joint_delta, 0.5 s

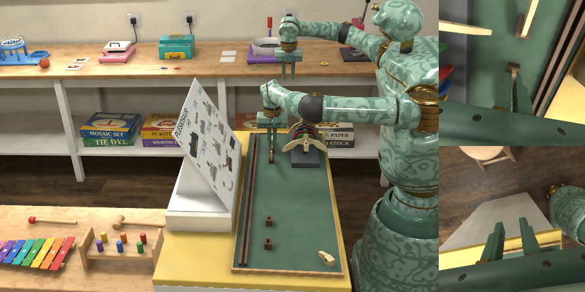R joints 105 68 -77 104 -133 130 80, 491 -376 180, 0 0 -100, -100 0 0, 24. L joints 105 1 -102 70 123 -94 7, 551 -33 47, 0 0 -100, 100 0 0, 5. Torso joints 215. Base. Camera 516 1536 927, 13 -86 -49, -99 -12 -5

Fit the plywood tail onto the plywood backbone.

R500500500501500500500500 L517503507506519484508495 B500500500
